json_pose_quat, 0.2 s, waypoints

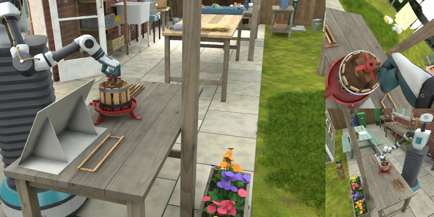R 482 -390 983, 0 0 -100, 100 0 0, 0, tips 21 44 80, 17 48 125, 6 43 74, -10 40 67, -23 39 60. Base. Camera 365 -1988 1509, 21 89 -40, 97 -23 -1
{"arm": {"position": [0.482, -0.390, 0.983], "rotation": [0.002, -0.708, -0.706, -0.001], "gripper": 0.000, "thumb": [0.021, 0.044, 0.080], "index": [0.017, 0.048, 0.125], "middle": [0.006, 0.043, 0.074], "ring": [-0.010, 0.040, 0.067], "little": [-0.023, 0.039, 0.060]}, "base": [0.000, 0.000, 0.000]}

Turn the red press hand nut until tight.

{"arm": {"position": [0.464, -0.379, 0.981], "rotation": [0.001, -0.708, -0.706, 0.000], "ring": [-0.010, 0.039, 0.067], "little": [-0.022, 0.038, 0.061]}}
